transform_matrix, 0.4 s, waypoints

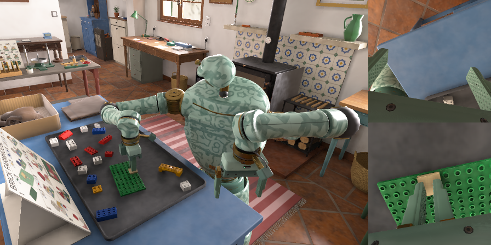R 479 -249 39, -2 0 -100, 58 82 -1, 12. L 567 196 182, 1 0 -100, 53 -85 1, 110. Base. Camera 1105 281 664, -80 -39 -46, -46 89 4
right matrix: -0.816 0.577 -0.019 0.479 0.577 0.816 -0.003 -0.249 0.014 -0.013 -1.000 0.039; gripper: 0.012
left matrix: 0.845 0.534 0.010 0.567 0.534 -0.845 -0.004 0.196 0.007 0.009 -1.000 0.182; gripper: 0.110
base: 0.000 0.000 0.000

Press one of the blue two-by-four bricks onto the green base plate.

right matrix: -0.816 0.578 -0.022 0.479 0.579 0.816 -0.007 -0.249 0.014 -0.019 -1.000 0.021
left matrix: 0.845 0.534 0.010 0.567 0.534 -0.845 -0.004 0.196 0.006 0.009 -1.000 0.182
